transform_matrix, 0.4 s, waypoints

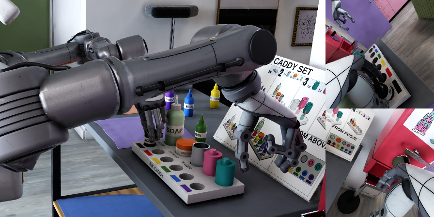R 467 -527 184, 0 0 -100, 97 -26 0, 56, tips 13 15 134, 25 86 135, 7 87 135, -11 44 71. L 472 -47 65, 16 -2 -99, 4 100 -2, 42, tips 14 -21 134, 25 -80 136, 7 -80 135, -11 -44 71. Base. Camera -56 -1136 525, 44 85 -31, 90 -44 6
right matrix: 0.262 0.965 0.000 0.467 0.965 -0.262 0.003 -0.527 0.003 -0.001 -1.000 0.184; gripper: 0.056; thumb: 0.013 0.015 0.134; index: 0.025 0.086 0.135; middle: 0.007 0.087 0.135; ring: -0.011 0.044 0.071
left matrix: -0.987 0.037 0.159 0.472 0.034 0.999 -0.023 -0.047 -0.159 -0.017 -0.987 0.065; gripper: 0.042; thumb: 0.014 -0.021 0.134; index: 0.025 -0.080 0.136; middle: 0.007 -0.080 0.135; ring: -0.011 -0.044 0.071
base: 0.000 0.000 0.000

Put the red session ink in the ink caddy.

right thumb: 0.013 0.014 0.134; index: 0.026 0.087 0.135; ring: -0.011 0.044 0.070
left matrix: -0.987 0.023 0.158 0.473 0.020 1.000 -0.020 -0.043 -0.159 -0.017 -0.987 0.118; thumb: 0.013 -0.022 0.134; index: 0.026 -0.080 0.136; ring: -0.011 -0.044 0.070
